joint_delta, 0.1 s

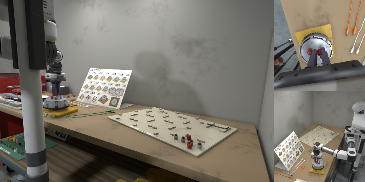R joints -102 93 92 121 88 86 68, 552 279 116, 0 0 -100, 100 6 0, 15. Torso joints 680. Base. Camera -174 -592 299, 90 42 -14, 43 -90 4

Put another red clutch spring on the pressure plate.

R499498503501504497500515 B500500500
